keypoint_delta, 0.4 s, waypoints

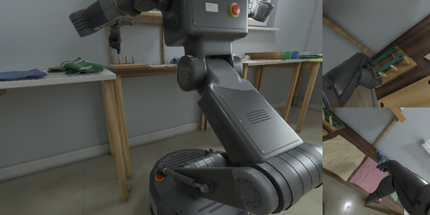R 246 -135 1113, 0 100 0, -42 0 91, 96, tips 15 -12 123, 21 106 124, 4 106 125, -13 107 122, -28 104 102. L -299 -39 1139, 0 100 0, 41 0 -91, 18, tips 15 -24 125, 15 -70 126, 6 -43 75, -10 -40 66, -21 -39 60. Base. Camera 848, -1 32 95, 100 3 0

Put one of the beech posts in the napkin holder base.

R500500500 L500536501499501504502501496t500501500i500500500m500500500r500500499l500500500 B500500500
